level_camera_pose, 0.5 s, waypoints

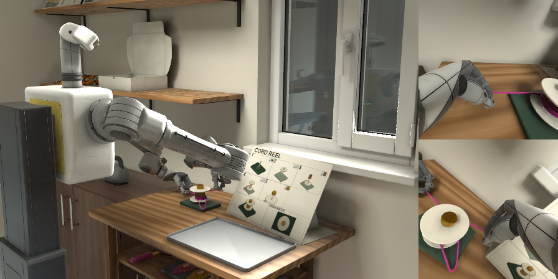R 42 589 1950, 0 100 0, 63 0 77, 0, tips 19 47 124, 20 59 125, 7 48 68, -12 47 60. L -94 657 2122, 53 73 -43, -63 0 -78, 0, tips 19 -44 123, 20 -56 124, 7 -49 68, -11 -47 60. Base. Camera 673, 0 19 98, 100 1 0
R511647738500600500563500577000t500500500i500500500m500500500r500500500 L477664780553573457437500422000t500500500i500500500m500500500r500500500 B500500500

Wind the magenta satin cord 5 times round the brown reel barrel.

R511648736500600500564500577000t502516491i502484491r500499500 Lt502485492i503514491r500501500
